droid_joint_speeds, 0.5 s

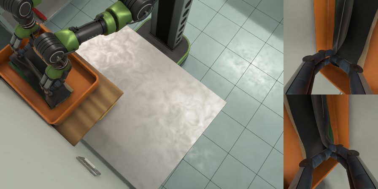R joints -12 46 67 -1 -109 18, 799 -100 1232, 69 -7 -72, 72 -8 69, 0, tips 0 -6 144, 12 4 146, -12 4 146. L joints -9 52 57 0 -106 3, 829 108 1237, 67 -7 -74, -74 8 -67, 0, tips 0 8 145, 12 -3 146, -12 -4 146. Torso joints 843. Base. Camera 808 564 2141, -21 -19 -96, -66 75 0

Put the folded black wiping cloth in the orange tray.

[-0.01, -0.09, 0.07, 0.01, -0.02, 0.03, 1.00, 0.000, 0.000, 0.000, 0.000, 0.000, 0.000, 0.000, 0.000, 0.000, 0.00, -0.15, 0.16, 0.00, -0.02, -0.01, 1.00, 0.000, 0.000, 0.000, 0.000, 0.000, 0.000, 0.000, 0.000, 0.000, 0.000, 0.000, 0.000, 0.000]
